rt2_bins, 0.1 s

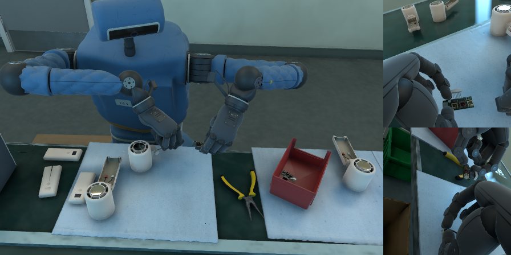R 544 159 774, 11 4 -99, 53 84 9, 0, tips 17 37 108, 25 54 110, 6 45 63, -13 42 57. L 583 268 820, -7 -41 -91, -99 10 3, 4, tips 18 -31 108, 25 -57 109, 6 -45 67, -13 -42 59. Camera 1196 236 1418, -76 -1 -65, -3 100 2

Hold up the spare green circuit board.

0 128 128 128 128 128 128 255 128 128 128 128 128 128 128 128 128 128 128 128 128 128 128 128 128 128 255 128 128 128 128 128 128 128 128 128 128 128 128
